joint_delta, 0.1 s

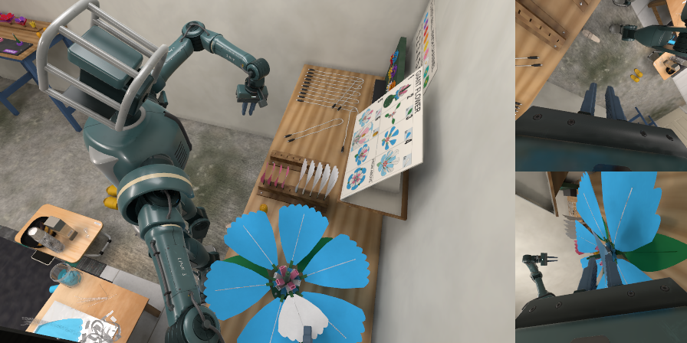R joints 58 89 -101 47 -2 92 -49, 312 -600 1009, 45 76 -48, -3 -52 -86, 17. L joints 103 38 -101 102 -74 99 -37, 412 182 1098, -20 16 -97, -96 15 22, 17. Torso joints 489. Base. Camera 179 -656 1877, 18 56 -81, 94 -34 -3

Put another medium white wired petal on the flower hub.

R499497501480501517499500 B500500500
